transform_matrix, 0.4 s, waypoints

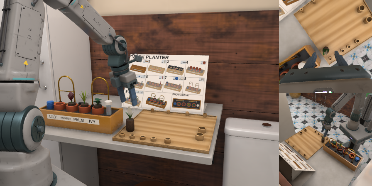R 518 57 136, 24 -4 -97, -14 -99 0, 61. Camera -190 -641 427, 72 65 -25, 67 -75 -2
matrix: 0.960 -0.141 0.240 0.518 -0.136 -0.990 -0.036 0.057 0.243 0.002 -0.970 0.136; gripper: 0.061

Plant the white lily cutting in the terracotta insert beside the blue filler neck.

matrix: 0.959 -0.145 0.242 0.519 -0.140 -0.989 -0.039 0.056 0.245 0.003 -0.970 0.083
